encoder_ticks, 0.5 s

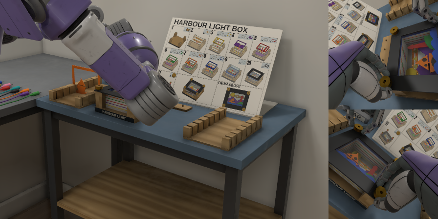R joints 55 31 -48 118 20 -87 47, 477 -74 91, 0 0 -100, 99 15 0, 21, tips 15 28 125, 24 64 125, 6 64 125, -10 40 65. L joints 78 27 -54 73 71 -64 -29, 595 75 91, 1 1 -100, -50 86 1, 20, tips 15 -30 124, 24 -65 126, 6 -64 125, -10 -40 65. Torso joints 456. Base. Camera -519 -898 503, 77 55 -34, 59 -81 2
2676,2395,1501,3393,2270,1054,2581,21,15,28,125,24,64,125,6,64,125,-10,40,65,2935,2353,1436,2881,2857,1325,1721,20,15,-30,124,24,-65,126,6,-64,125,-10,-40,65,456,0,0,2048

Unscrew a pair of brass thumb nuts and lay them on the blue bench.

2679,2410,1502,3388,2305,1088,2532,3,16,40,121,23,59,124,6,60,123,-10,40,61,2910,2353,1461,2911,2803,1330,1795,2,15,-41,121,23,-60,124,6,-61,123,-10,-40,63,457,0,0,2048
